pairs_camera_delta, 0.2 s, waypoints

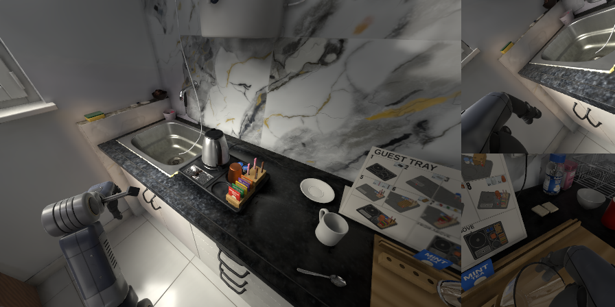R 589 349 374, -2 42 91, 99 13 -4, 73, tips 15 5 124, 24 97 126, 6 89 125, -10 42 56, -22 42 51. L -382 169 549, -12 64 76, 48 71 -52, 83, tips 15 2 124, 23 -97 127, 6 -96 125, -10 -40 66, -22 -39 60. Base. Camera 1474, 0 -80 -60

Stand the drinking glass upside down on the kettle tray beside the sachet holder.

R: position x=-33 y=-13 z=+8 rotation rx=+6.4 ry=-4.7 rz=-5.4 grip=-15 thumb thumb_x=+1 thumb_y=+22 thumb_z=-1 index index_x=+0 index_y=-6 index_z=+1 middle middle_x=+0 middle_y=-15 middle_z=-2 ring ring_x=+0 ring_y=+0 ring_z=+0 little little_x=+1 little_y=-1 little_z=+1 | L: position x=+0 y=+0 z=+0 grip=+1 thumb thumb_x=+0 thumb_y=+1 thumb_z=+0 index index_x=+0 index_y=-2 index_z=-2 middle middle_x=+0 middle_y=+0 middle_z=+0 ring ring_x=+0 ring_y=+0 ring_z=+0 little little_x=-1 little_y=+0 little_z=+0 | base forward=+0 left=+0 turn_left=+0.0
